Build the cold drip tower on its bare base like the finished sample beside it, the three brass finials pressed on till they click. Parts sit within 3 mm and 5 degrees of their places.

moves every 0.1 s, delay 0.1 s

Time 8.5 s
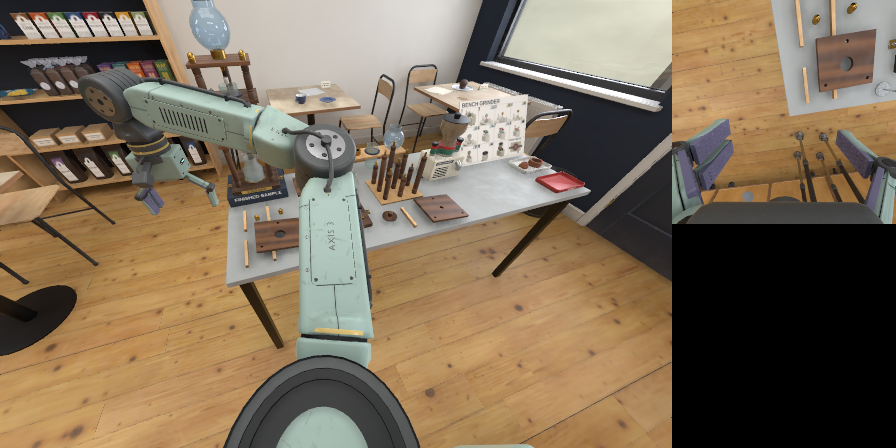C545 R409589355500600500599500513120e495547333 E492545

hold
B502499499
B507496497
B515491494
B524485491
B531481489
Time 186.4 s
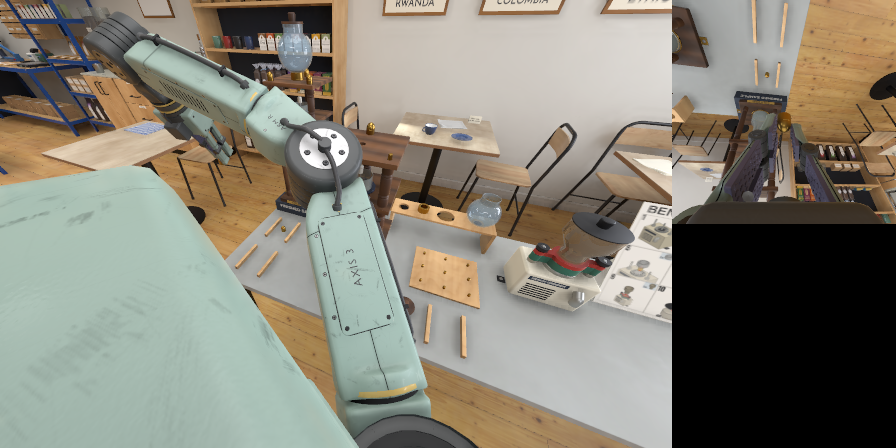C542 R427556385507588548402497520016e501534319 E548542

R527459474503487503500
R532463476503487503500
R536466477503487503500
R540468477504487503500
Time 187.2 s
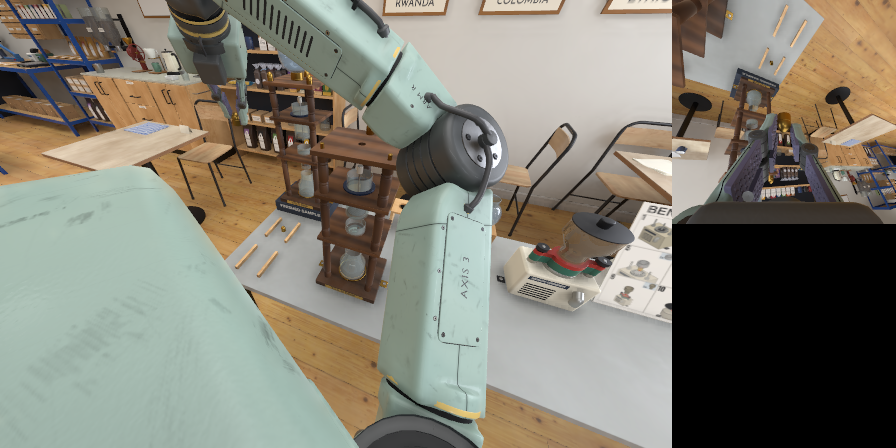C542 R456527366480581555402489481016e542531313 E548542

R554487485504488500500e549513484
R554492487503489499500e547514481
R556498489502490498500e544518482
R553506492501491496500
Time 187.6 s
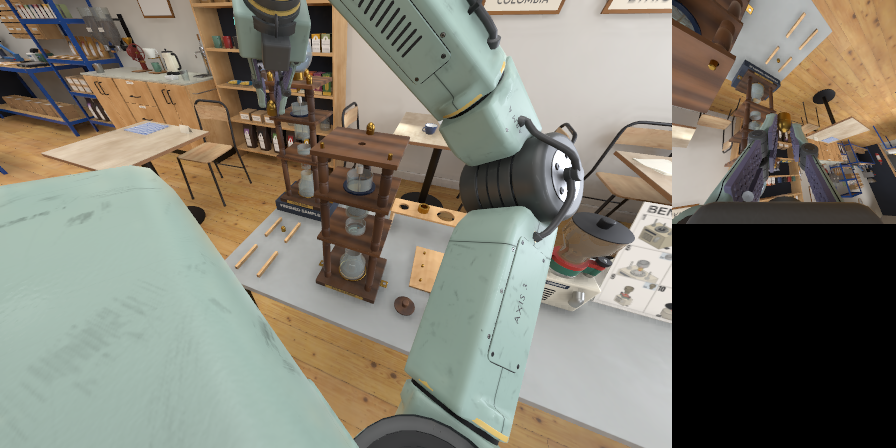C542 R477522359471577556407491464016e561538306 E548542

R537515499499496493500
R520521504496501491500
R508518505496503493500
R503510503498503496500
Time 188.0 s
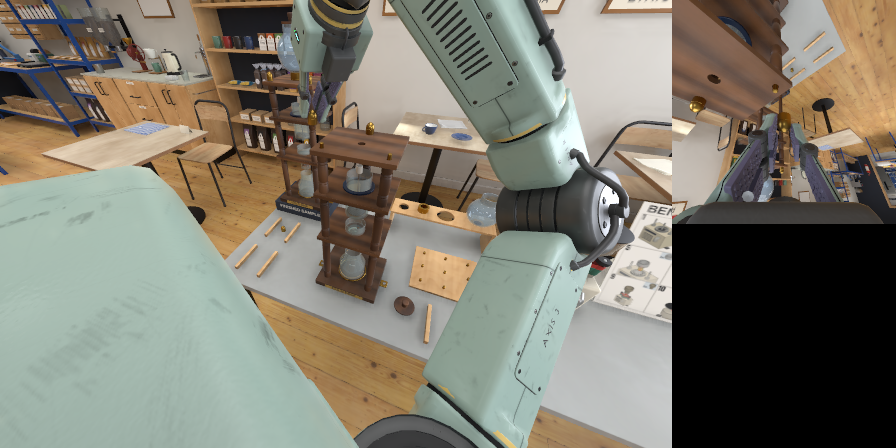C542 R490527358474580554409498460016e566542304 E548542

R502504501
hold
hold
hold
hold
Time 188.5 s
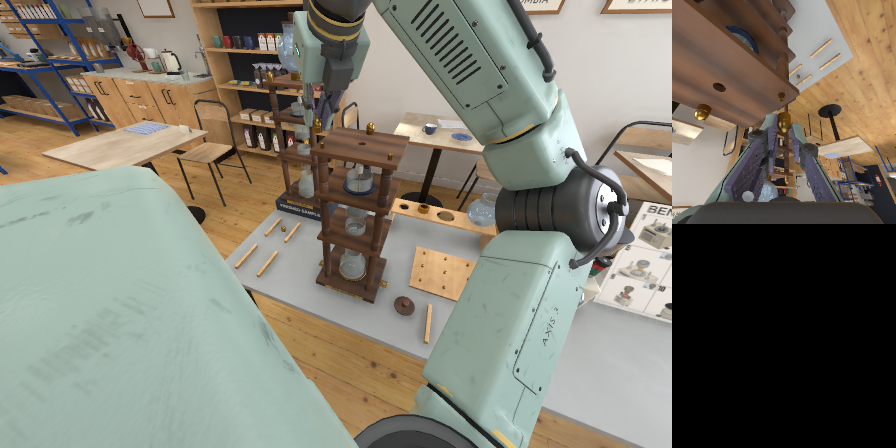C542 R491530359478582553407500462016e566541304 E548542

R504501495
R507503491
R507507492e511503492
R503510497e510501491
R500511500e509499491
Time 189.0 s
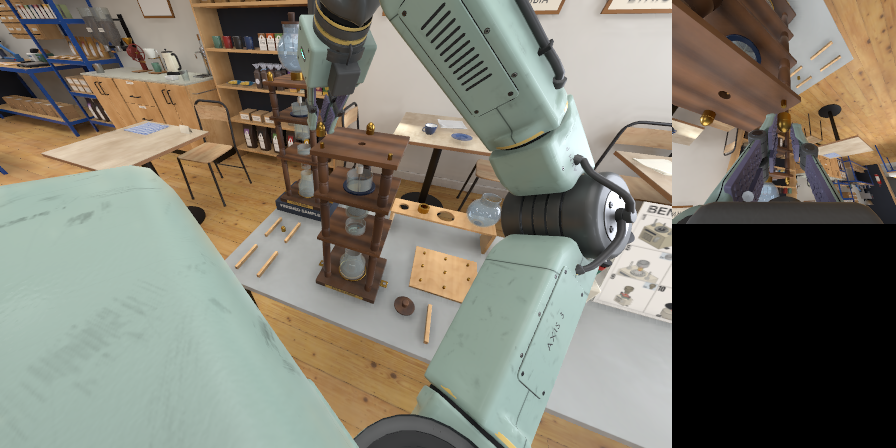C542 R493532356478582553408500462016e570543302 E548542

R500511500e508500492
R500511500e506502495
R500510501e504505499
R499509501e503506501
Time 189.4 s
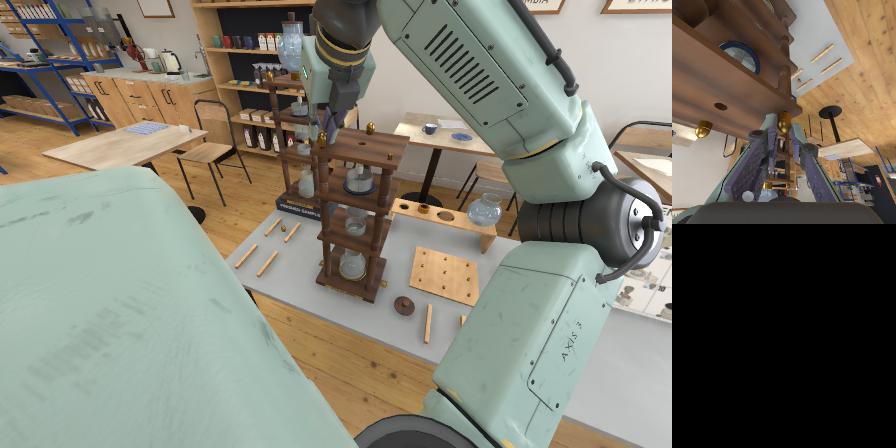C542 R493536356478582553407500462016e572543299 E548542

R499510502e503506501
R499513503
R499515504
R499515504
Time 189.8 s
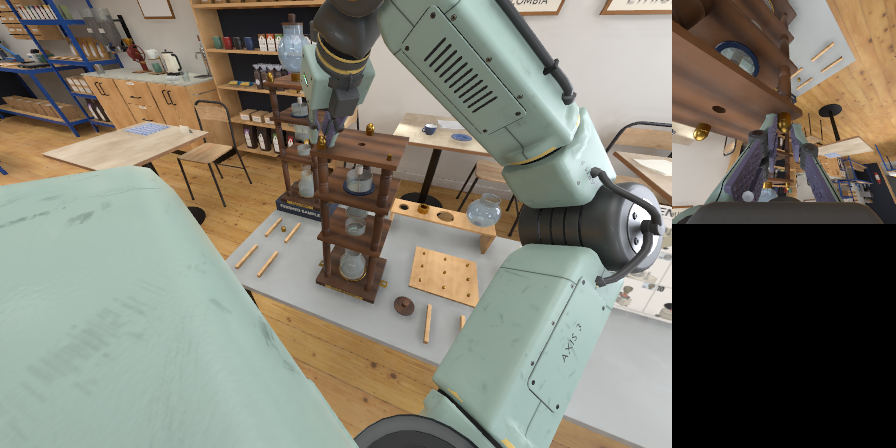C541 R493537357478581555407500462017e573544300 E548542

R500513504
hold
hold
R500509502
R500505501
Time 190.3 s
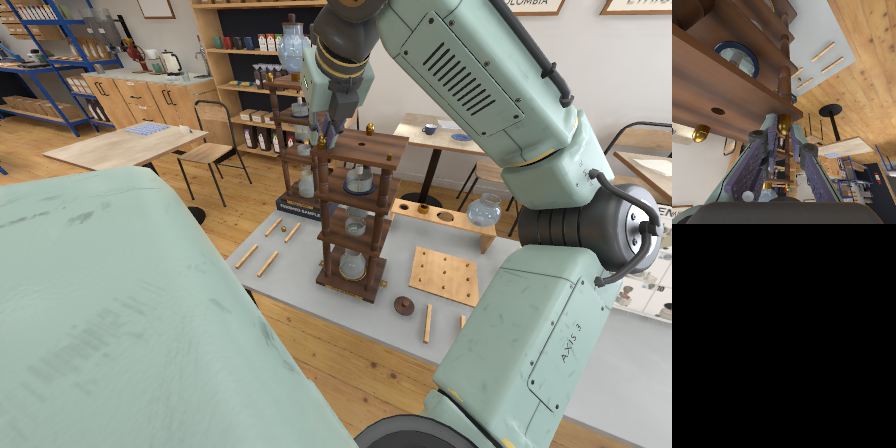C541 R493537357478581555407501462016e573544300 E548542

R500501501
R501497500
hold
hold
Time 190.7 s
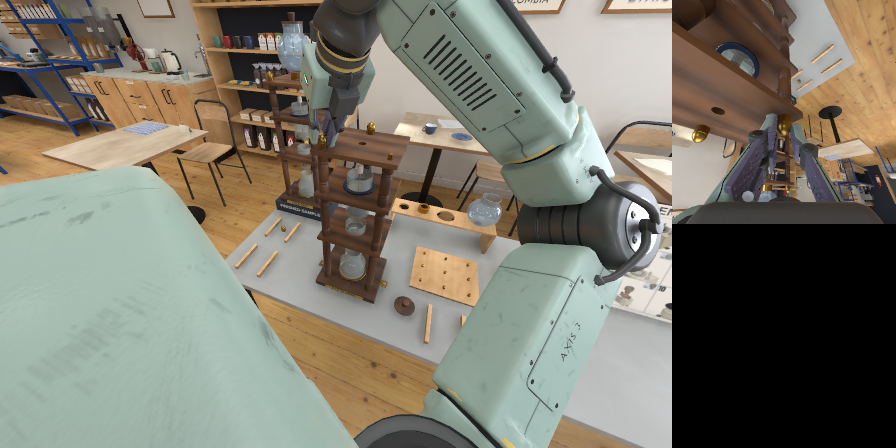C542 R494536356478582553407500462016e572543300 E548542

hold
hold
R500501500500500500510
hold
hold
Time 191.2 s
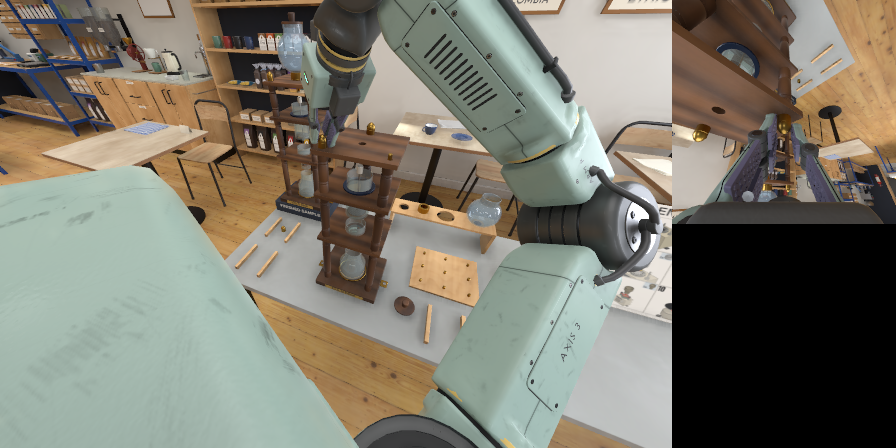C542 R493537356478582553408500462022e573544300 E548542

hold
hold
hold
R500487500
R497475498499500502515
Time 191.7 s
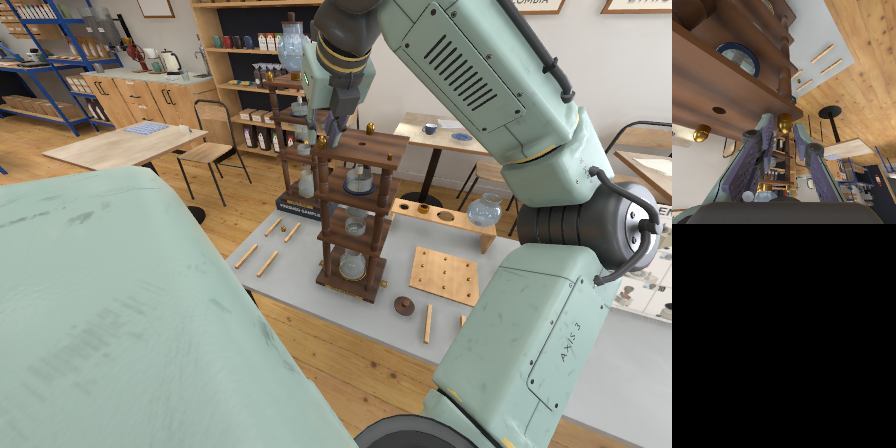C542 R494537356478582553407500462026e573544300 E548542

R483475491496500511500e491491503
R469487485493501519500
R458498479491503522500
R453507475489506519500
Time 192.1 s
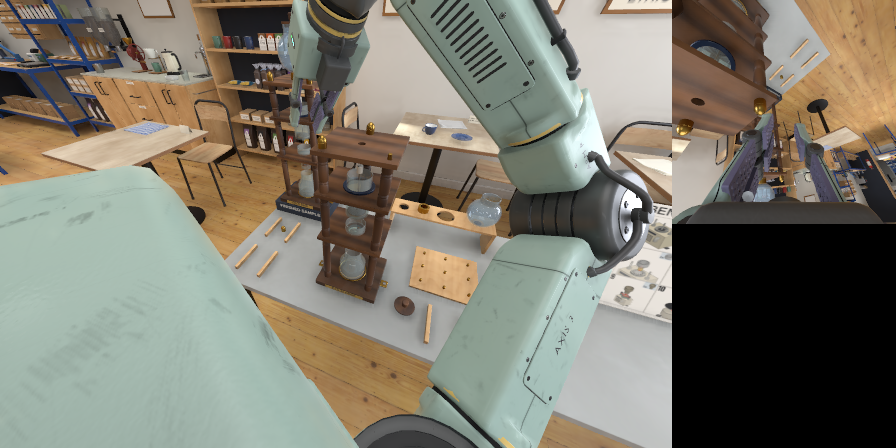C542 R483528351462580547409477465027e568542303 E548542

R452514474488509514500e488499510
R452517474487511510500e485491508
R452519474486513507500e480485507
R454520475486513505500e474485510
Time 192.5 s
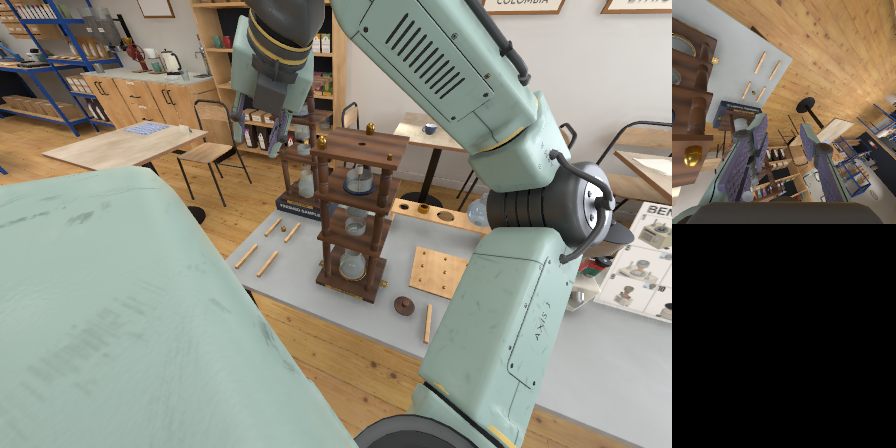C542 R463535340456581539410458485042e562539307 E548542

R456521476486514502500e465492518
R456522477486514501500e459493520
R456524478486515499500e453497522
R456524478486516498500e451496519
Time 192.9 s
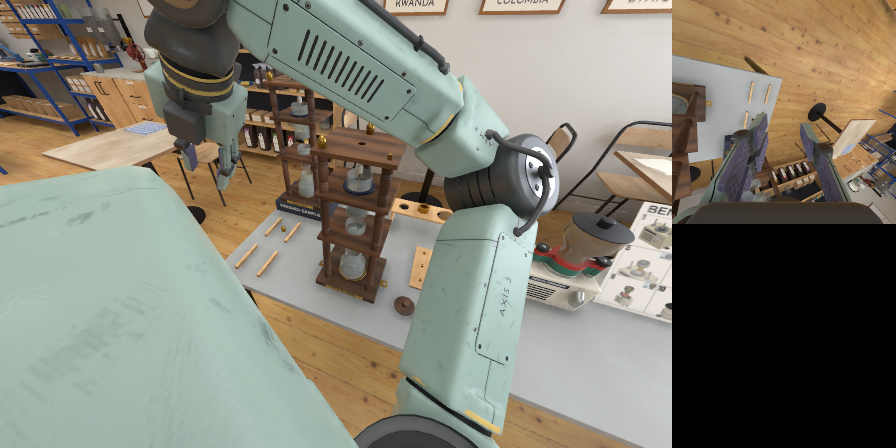C542 R445544331462587531411457512042e546536314 E548542

R456526478485517497500e445501520
R457528479485517496500e447500515
R457530480485518494500
R459531482486518493500e446501507
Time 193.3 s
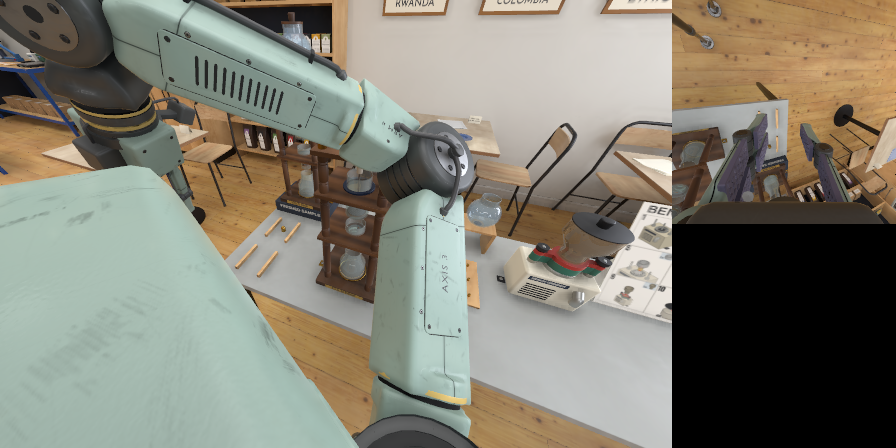C542 R427555322474595520415468541042e524535320 E548542

R459533483485519492500e442511509
R460535485485520492500
R462537488486521490500
R464539491486521489500
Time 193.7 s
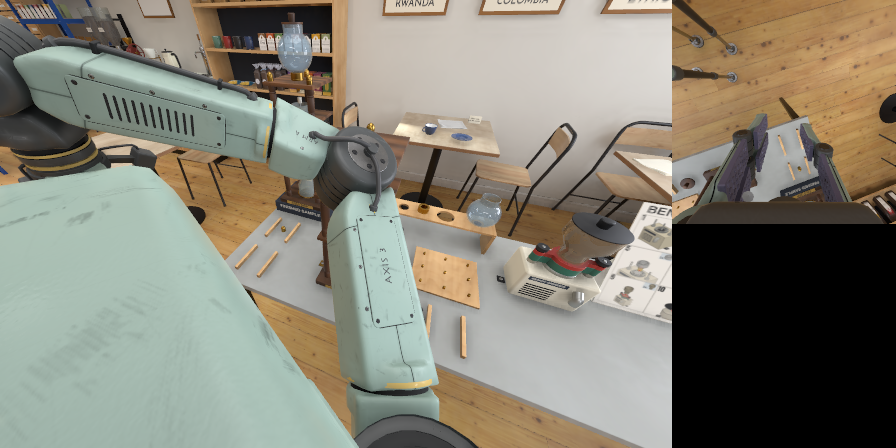C542 R410570316490599504428490569042e501539322 E548542

R467543497486521487500
R471547503487522485500e452518493
R479548510489521484500e457518492
R486547518492520483500e461521491
